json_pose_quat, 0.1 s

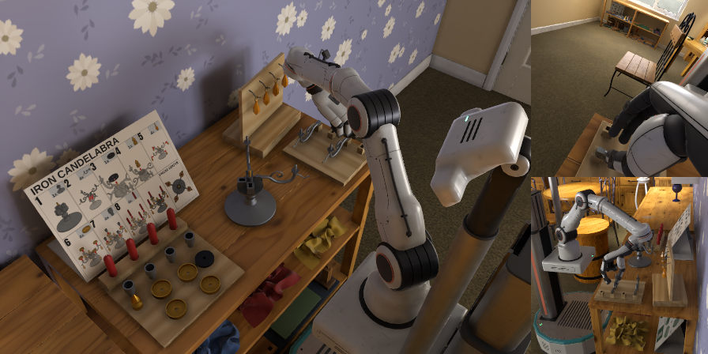R 486 -398 103, -4 -28 -96, -100 -2 4, 20, tips 21 46 176, 33 87 178, 8 87 178, -14 57 94, -30 55 85. Base. Camera -103 727 1154, 44 -53 -72, -76 -65 1
{"arm": {"position": [0.486, -0.398, 0.103], "rotation": [0.113, 0.711, -0.689, 0.085], "gripper": 0.020, "thumb": [0.021, 0.046, 0.176], "index": [0.033, 0.087, 0.178], "middle": [0.008, 0.087, 0.178], "ring": [-0.014, 0.057, 0.094], "little": [-0.030, 0.055, 0.085]}, "base": [0.000, 0.000, 0.000]}

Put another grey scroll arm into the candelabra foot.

{"arm": {"position": [0.486, -0.398, 0.099], "ring": [-0.014, 0.057, 0.093], "little": [-0.031, 0.056, 0.084]}}
